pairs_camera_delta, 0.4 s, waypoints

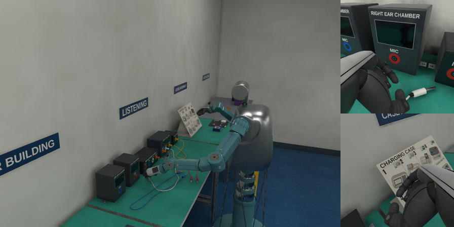R 251 12 2355, -84 55 3, -14 -26 96, 7, tips 18 31 106, 18 63 108, 6 44 74. L -137 420 1681, -24 57 78, 94 -8 34, 7, tips 17 -31 106, 18 -63 108, 6 -43 74. Base. Camera 1710, 1 -97 -26

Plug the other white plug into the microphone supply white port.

R: position x=+0 y=+0 z=+0 grip=+1 thumb thumb_x=+0 thumb_y=+0 thumb_z=+1 index index_x=+0 index_y=+0 index_z=+0 middle middle_x=-1 middle_y=+0 middle_z=+0 | L: position x=-16 y=+32 z=+47 rotation rx=-6.9 ry=+1.0 rz=-2.2 grip=+1 thumb thumb_x=+0 thumb_y=+0 thumb_z=+0 index index_x=-1 index_y=+0 index_z=+0 middle middle_x=+0 middle_y=+0 middle_z=+0
